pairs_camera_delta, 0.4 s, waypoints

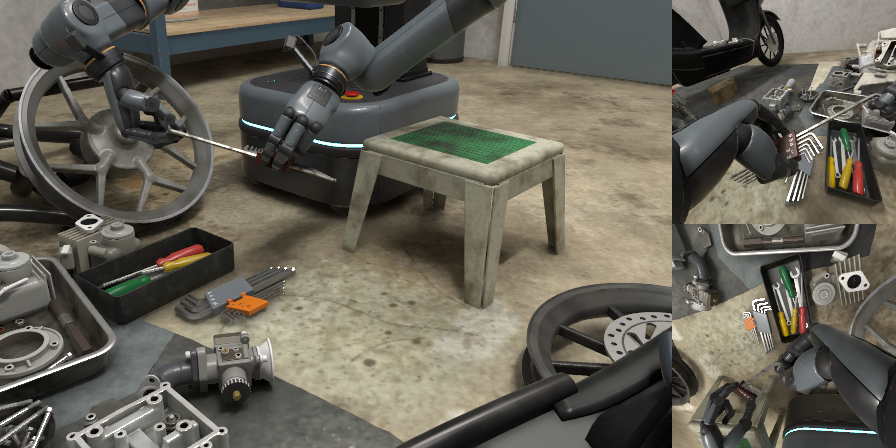R -257 -155 989, 95 29 9, -30 88 36, 0, tips 16 47 121, 24 53 124, 6 52 122, -14 43 57. L -99 -113 993, -51 80 31, 5 -34 94, 35, tips 17 -21 123, 26 -73 125, 6 -73 124, -14 -43 56. Camera 539, 1 -91 -42

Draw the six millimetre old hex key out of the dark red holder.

R: position x=+0 y=+0 z=+0 grip=+16 thumb thumb_x=+1 thumb_y=-18 thumb_z=+3 index index_x=+1 index_y=+11 index_z=+1 middle middle_x=+0 middle_y=+14 middle_z=+3 ring ring_x=+0 ring_y=-2 ring_z=+7 | L: position x=+0 y=+0 z=+0 grip=-15 thumb thumb_x=+4 thumb_y=-28 thumb_z=-9 index index_x=-2 index_y=+19 index_z=-5 middle middle_x=+0 middle_y=+10 middle_z=-3 ring ring_x=+0 ring_y=+1 ring_z=+1
